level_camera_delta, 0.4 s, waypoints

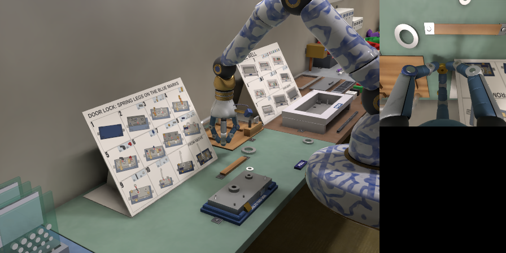R 102 545 1273, -1 100 1, -91 0 -42, 16, tips 0 -16 146, 13 7 146, -14 8 146. Base. Camera 1426, -1 36 93, 100 2 0

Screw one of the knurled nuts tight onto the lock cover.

R511484402500457500485t500509495i488494494m512493493 B500500500
